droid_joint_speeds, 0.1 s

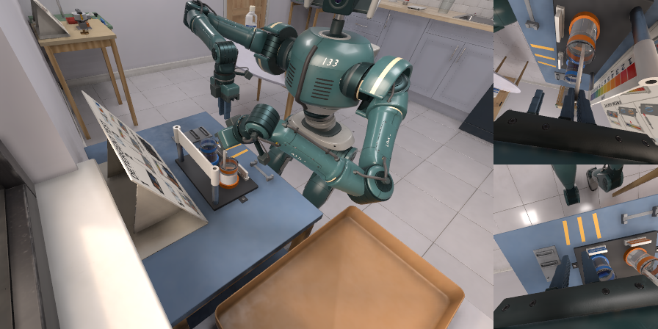R joints 114 51 -107 130 -77 82 -99, 336 -174 145, 0 0 -100, 9 100 0, 22. L joints 63 26 -52 97 93 -80 -34, 460 -17 171, -7 -70 -71, 100 -10 0, 7. Torso joints 383. Base. Camera 818 429 599, -53 -52 -67, -74 67 7

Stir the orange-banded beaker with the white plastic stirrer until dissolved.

[-0.01, 0.01, -0.01, -0.01, 0.00, 0.00, -0.02, 0.80, -0.12, 0.32, 0.15, 0.19, 0.16, -0.08, -0.12, 1.00, 0.000, 0.000, 0.000, 0.00]
